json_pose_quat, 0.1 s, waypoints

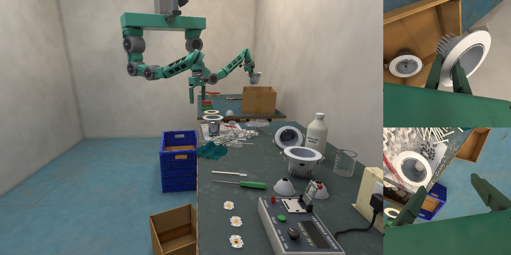R 476 5 244, 0 1 -100, 41 -91 0, 104. L 33 825 314, -19 52 -83, -27 79 55, 22. Base. Camera 1605 -603 480, -85 42 -31, 45 89 -3
{"right": {"position": [0.476, 0.005, 0.244], "rotation": [0.003, -0.978, -0.209, -0.002], "gripper": 0.104}, "left": {"position": [0.033, 0.825, 0.314], "rotation": [0.052, 0.158, -0.945, -0.283], "gripper": 0.022}, "base": [0.000, 0.000, 0.000]}

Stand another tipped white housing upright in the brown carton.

{"left": {"position": [0.055, 0.868, 0.306], "rotation": [0.049, 0.154, -0.944, -0.287], "gripper": 0.000}}
